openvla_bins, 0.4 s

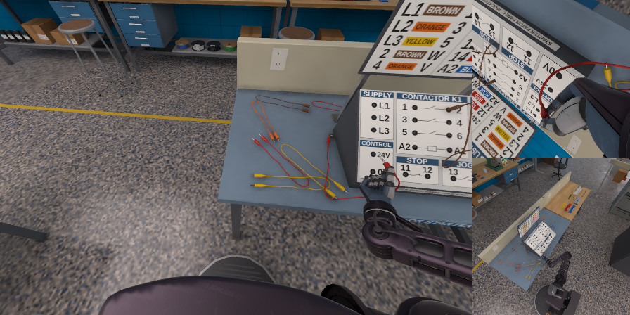R 425 37 490, 36 -93 3, 24 12 96, 2, tips 11 29 105, 13 48 106, 6 38 53, -9 36 47, -18 35 43. Base. Head 6 55. Camera 581, 0 -58 -82

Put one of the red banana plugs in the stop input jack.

143 136 113 109 170 92 0 128 128 128 128 128 128 128 128 128 128 128 128 128 128 128 128 128 128 128 128
